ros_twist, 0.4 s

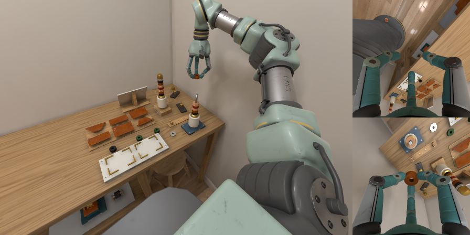R 503 -510 286, 0 0 -100, 94 34 0, 26, tips 0 -22 146, 20 11 146, -16 9 146. L 278 281 302, 0 0 -100, 50 87 0, 55, tips 0 36 146, 31 -18 146, -31 -17 146. Base. Head -39 42. Camera 91 -54 557, 58 -47 -67, -63 -78 0

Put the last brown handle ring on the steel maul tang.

right_twist: {linear: {x: -0.089, y: 0.076, z: 0.001}, angular: {x: 0.00, y: 0.01, z: 0.32}}
right_gripper: {position: 0.012}
right_thumb: {thumb_x: 0.000, thumb_y: 0.000, thumb_z: 0.000}
right_index: {index_x: 0.000, index_y: 0.000, index_z: 0.000}
right_middle: {middle_x: 0.000, middle_y: 0.000, middle_z: 0.000}
left_twist: {linear: {x: 0.000, y: 0.001, z: 0.000}, angular: {x: 0.00, y: 0.00, z: 0.00}}
left_gripper: {position: 0.055}
left_thumb: {thumb_x: 0.000, thumb_y: 0.000, thumb_z: 0.000}
left_index: {index_x: 0.000, index_y: 0.000, index_z: 0.000}
left_middle: {middle_x: 0.000, middle_y: 0.000, middle_z: 0.000}
cmd_vel: {linear: {x: 0.000, y: 0.000}, angular: {z: 0.000}}
head: {pan: 0.00, tilt: 0.00}
